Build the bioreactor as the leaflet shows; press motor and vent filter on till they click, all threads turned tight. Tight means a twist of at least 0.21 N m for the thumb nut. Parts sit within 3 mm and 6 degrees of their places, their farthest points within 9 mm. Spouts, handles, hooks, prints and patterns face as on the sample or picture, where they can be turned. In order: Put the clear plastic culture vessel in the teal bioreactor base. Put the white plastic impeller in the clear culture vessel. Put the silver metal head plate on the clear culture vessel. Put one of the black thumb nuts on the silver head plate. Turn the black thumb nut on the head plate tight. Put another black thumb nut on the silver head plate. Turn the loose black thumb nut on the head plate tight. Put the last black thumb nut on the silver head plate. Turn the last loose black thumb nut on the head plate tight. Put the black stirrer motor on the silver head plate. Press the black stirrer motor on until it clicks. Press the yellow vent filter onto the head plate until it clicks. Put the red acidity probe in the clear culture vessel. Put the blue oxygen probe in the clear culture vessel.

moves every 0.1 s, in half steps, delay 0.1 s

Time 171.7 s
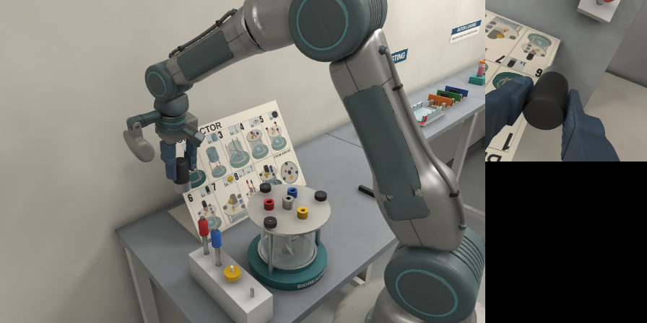C530 R458616442487598513428500431040e538518381

R588438474
R593444472
R594452471
R597460471
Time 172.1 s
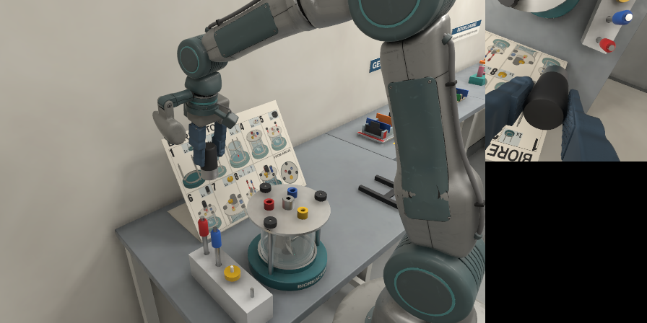C530 R477604437487598513428499431040e555511370

R601468469499502499500
R602480468
R602490467
R602502467
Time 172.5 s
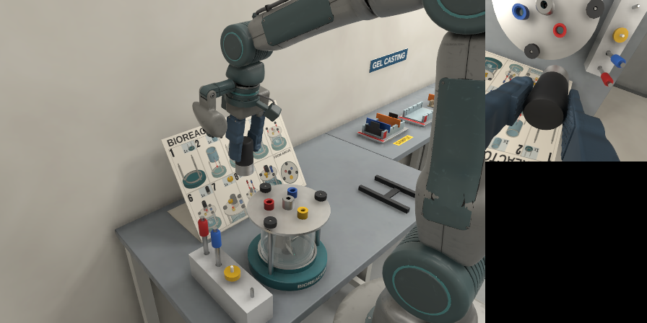C530 R499600430487598513427499431040e570508357

R599514467
R581530472
R560540480
R535538489
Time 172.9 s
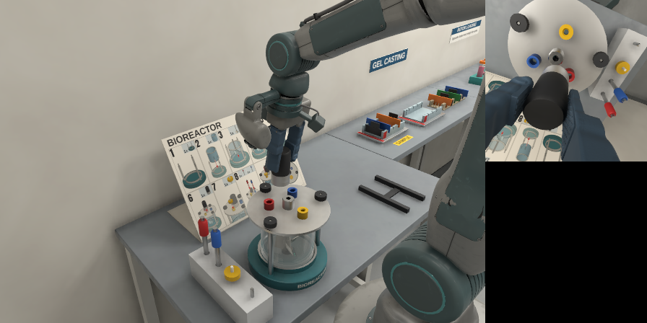C530 R516607424487598513427499431040e579509347

R517526494
R507514496
R503504497
hold
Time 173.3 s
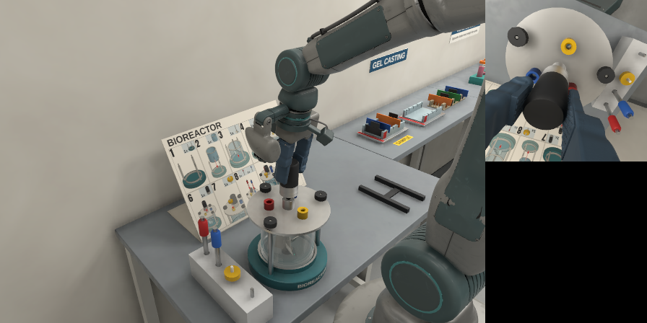C530 R518611424488598512427499431040e578509347

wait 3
R501498499
R500498497
hold
hold
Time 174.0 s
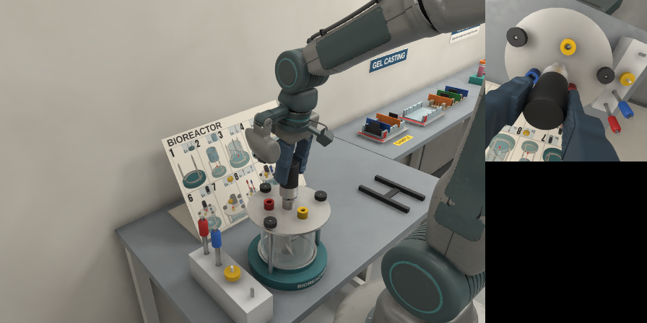C530 R518611423488598512427499431040e578509347

hold
R501504499
R501512499
R501516499
R501516499
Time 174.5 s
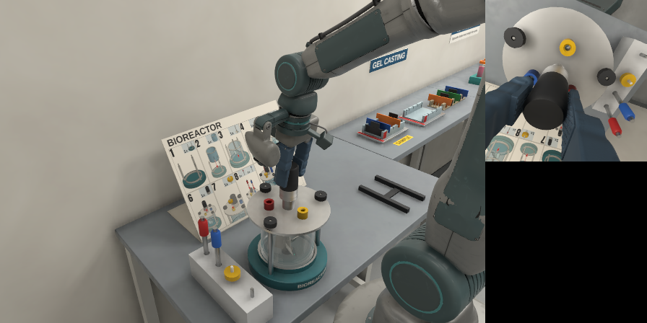C530 R518614423488598512427499431040e577509348

R501518499
R501520499
R503520497
R501516499
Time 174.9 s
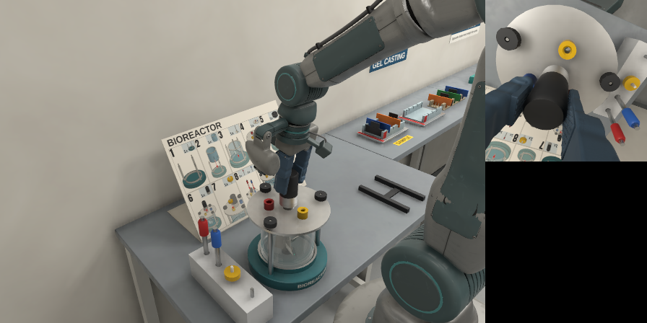C530 R518619423488598512427499431040e576509350

R501508499
hold
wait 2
R501500499500500500512
hold
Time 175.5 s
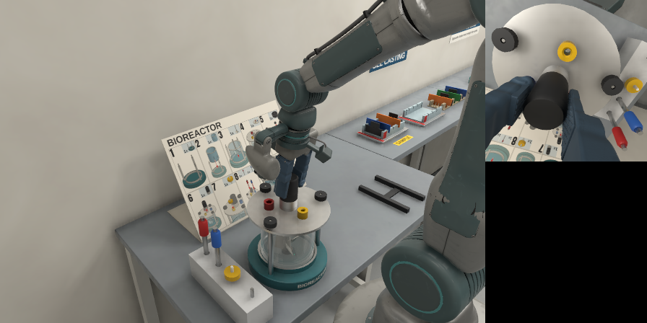C530 R518620424488598513427500431040e575509351

hold
hold
R503498497499500499500
R500496494493500493500
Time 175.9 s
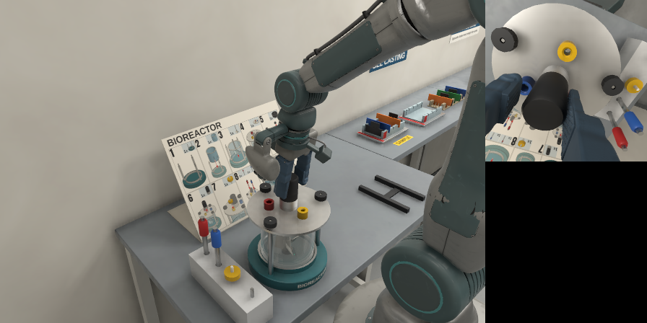C530 R518621424488598513427500431052e575509351

R497496492487500488500
R498496493484500485500
R504498496485500486500
R507498498491500492500
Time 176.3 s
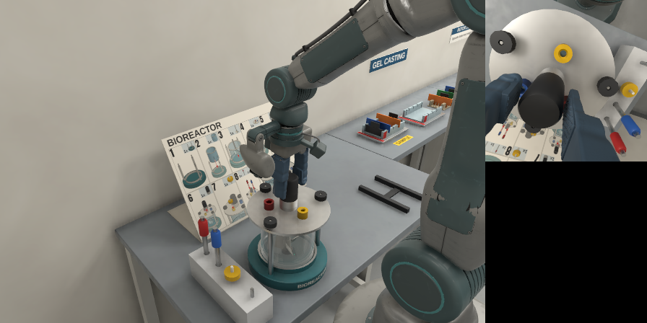C530 R517620422497600503427500432052e570508357

R507498501
hold
hold
R500498500500500500460
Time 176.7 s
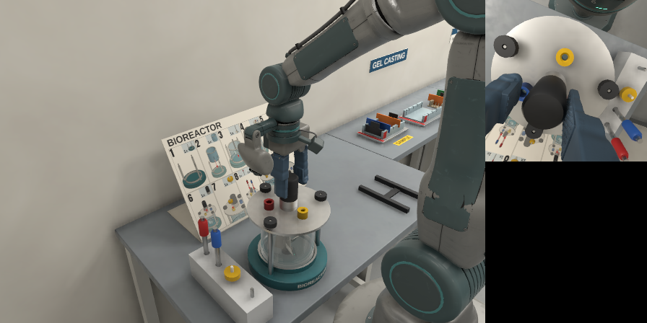C530 R518620423499600500427500432052e570509358

R500498500500500500460
R501498499500500500460
R503498497500500500460
R500498497500500500490
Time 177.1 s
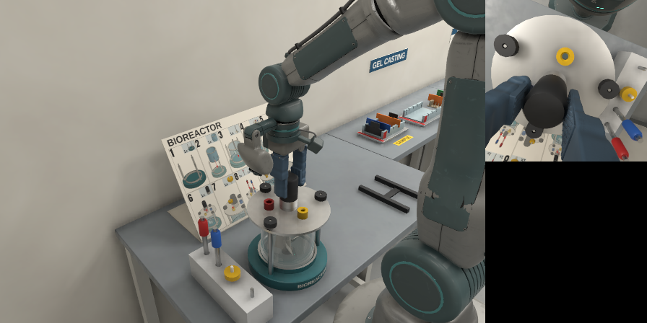C530 R518620423499600500427500432040e570509358

R500498497500500500490
R501498499500500500490
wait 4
R501506499
R501516499
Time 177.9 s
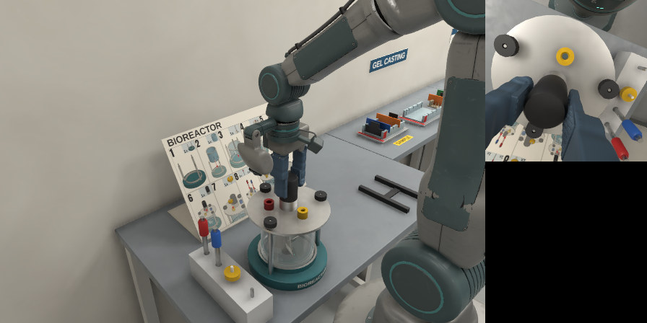C530 R518620423499600500427500432040e569508358

R501524499
R501528499
hold
R501522499
R501510499
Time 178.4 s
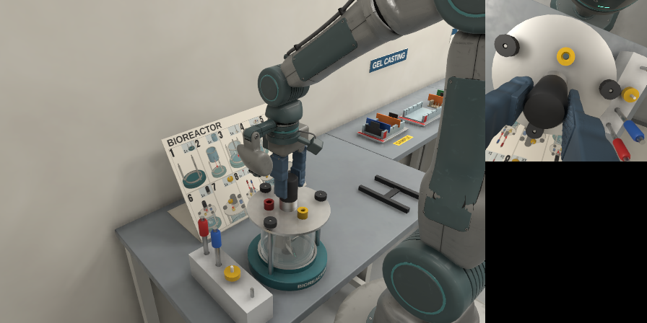C530 R518621423500600502427501432040e569509359

R500498497
R500496497
R500494497
hold
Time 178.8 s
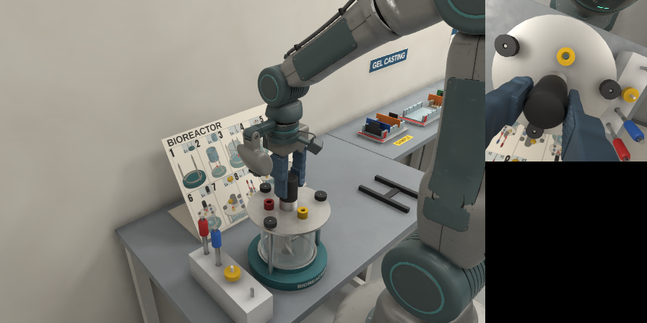C530 R518621423500600501427501432040e569509358

hold
R500494497499500501512
hold
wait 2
R501496499
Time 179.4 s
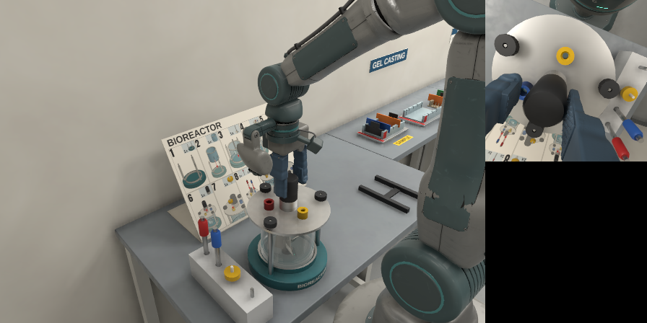C530 R518620423499600501427500432052e570509358

R498490496
R497472494
R498446496
R501436496500498500491
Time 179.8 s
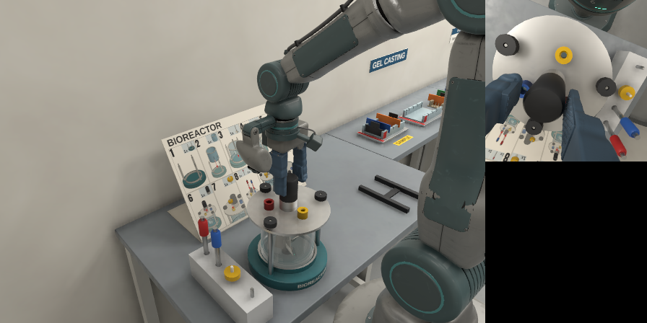C530 R517616423499600501427500432052e572508355

R501440496
R488446486499498499500
R471448470499496499500
R452460452500494500500
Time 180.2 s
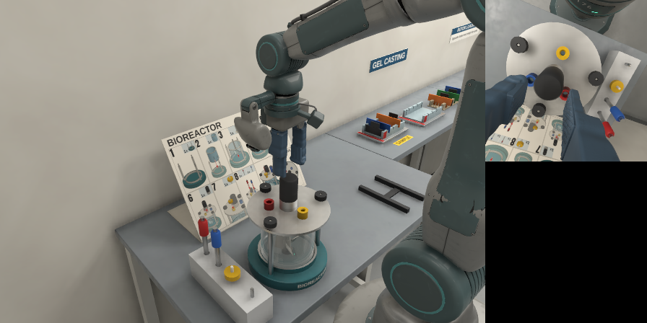C530 R516603420500600500428500431043e575508352

R440480436
R433508431500498500500
R434534436
R438554443499498501500
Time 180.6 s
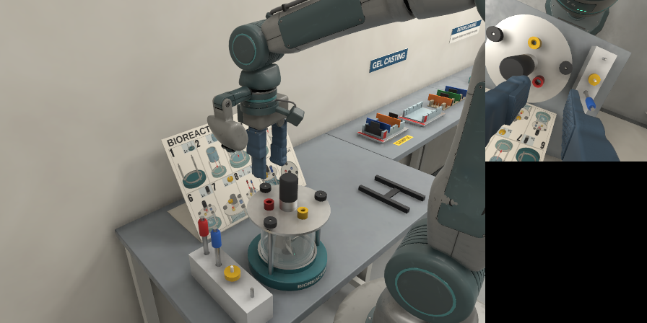C530 R502602407500600501430501429043e574508354

R445568447
R451576453
R455578457
R464566466
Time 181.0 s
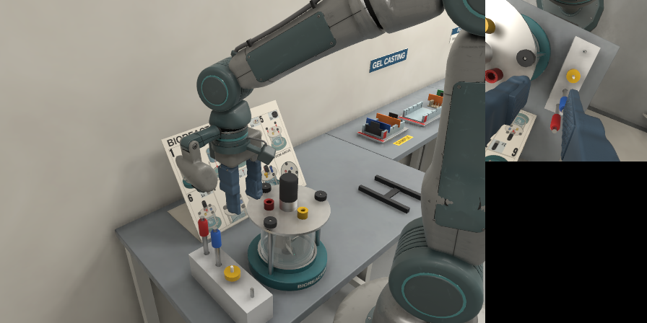C530 R490616397500600501431501428043e564509359

R478546477
R490526487
hold
hold
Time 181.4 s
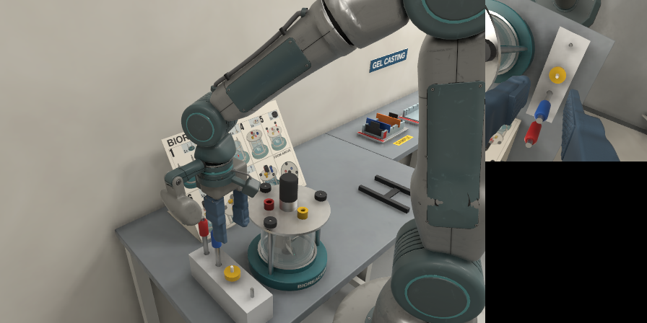C530 R485625392500600501431501428043e559509360

hold
hold
hold
R503500500
hold
